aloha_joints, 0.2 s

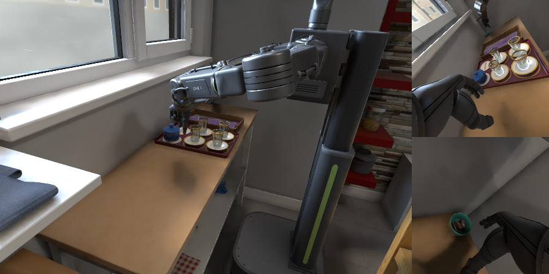R joints 69 63 -90 87 39 -77 99, 539 -468 92, -2 -7 -100, 47 -88 5, 81, tips 13 -10 103, 20 88 105, 5 89 105, -8 34 55, -18 33 50. L joints 93 82 -111 117 100 -40 -29, 432 281 161, 0 -1 -100, -57 82 -1, 44, tips 12 -11 105, 20 -68 105, 6 -67 105, -9 -34 55, -18 -33 50. Torso joints 746. Base. Camera 92 1026 514, 29 -86 -43, -94 -34 5
[1.630, 1.429, -1.931, 2.041, 1.752, -0.697, -0.513, 0.54, 0.012, -0.011, 0.105, 0.020, -0.068, 0.105, 0.006, -0.067, 0.105, -0.009, -0.034, 0.055, -0.018, -0.033, 0.050, 1.203, 1.091, -1.573, 1.518, 0.687, -1.336, 1.734, 1.00, 0.013, -0.010, 0.103, 0.020, 0.088, 0.105, 0.005, 0.089, 0.105, -0.008, 0.034, 0.055, -0.018, 0.033, 0.050, 0.746, 0.000, 0.000, 0.000]

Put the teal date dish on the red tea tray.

[1.630, 1.429, -1.931, 2.041, 1.752, -0.697, -0.513, 0.55, 0.012, -0.012, 0.105, 0.020, -0.067, 0.105, 0.006, -0.067, 0.105, -0.009, -0.034, 0.055, -0.018, -0.033, 0.050, 1.194, 1.073, -1.572, 1.472, 0.682, -1.303, 1.730, 1.00, 0.013, -0.010, 0.104, 0.020, 0.089, 0.105, 0.005, 0.089, 0.105, -0.008, 0.034, 0.055, -0.018, 0.033, 0.050, 0.746, 0.000, 0.000, 0.000]
